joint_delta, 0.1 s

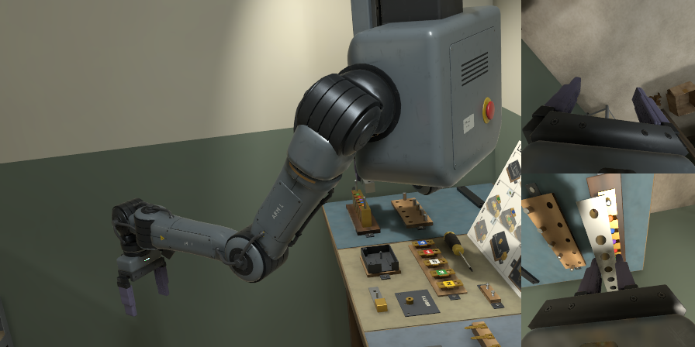R joints 16 18 26 88 26 -100 -3, 464 -587 150, 13 -15 -98, 79 61 1, 28. L joints 32 -1 -1 65 -7 -98 8, 609 221 95, 0 0 -100, 0 100 0, 94. Torso joints 536. Camera -462 1088 777, 60 -75 -29, -80 -59 -12

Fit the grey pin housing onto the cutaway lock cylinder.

R518501483470501501514473 L500500500500500500500500
